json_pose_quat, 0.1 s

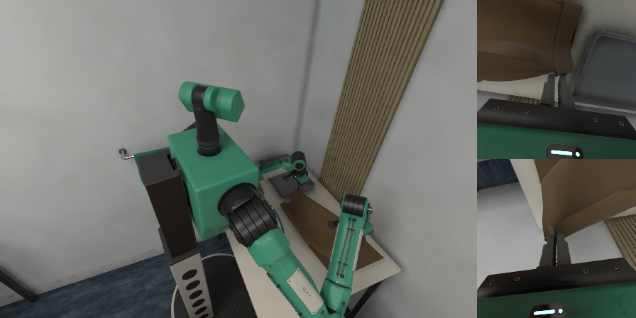R 524 -324 278, 40 -5 -92, 11 99 0, 3. L 577 71 152, 19 -3 -98, 11 99 -1, 7. Base. Camera -131 -599 1080, 35 71 -62, 89 -46 -2
{"right": {"position": [0.524, -0.324, 0.278], "rotation": [0.204, 0.056, 0.977, -0.013], "gripper": 0.003}, "left": {"position": [0.577, 0.071, 0.152], "rotation": [0.098, 0.056, 0.994, -0.009], "gripper": 0.007}, "base": [0.000, 0.000, 0.000]}

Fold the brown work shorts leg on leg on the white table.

{"right": {"position": [0.522, -0.324, 0.279], "rotation": [0.206, 0.056, 0.977, -0.014], "gripper": 0.000}, "left": {"position": [0.576, 0.071, 0.153], "rotation": [0.099, 0.056, 0.993, -0.009], "gripper": 0.005}, "base": [0.002, 0.000, 0.000]}
